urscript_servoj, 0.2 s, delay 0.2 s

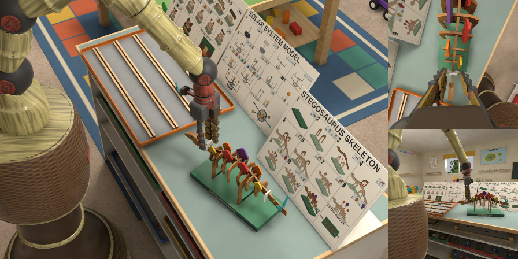R joints 5 17 36 90 -6 34 44, 593 -65 147, 4 -6 -100, -69 -72 2, 35. Torso joints 249. Camera 462 -1217 1466, 5 67 -74, 100 -9 -1
servoj([0.0892, 0.3002, 0.6297, 1.5770, -0.1025, 0.5853, 0.7627])
rq_move(188)
set_torso([0.249])

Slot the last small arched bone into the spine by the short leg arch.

servoj([0.0880, 0.3214, 0.6392, 1.5681, -0.1091, 0.5649, 0.7689])
rq_move(209)
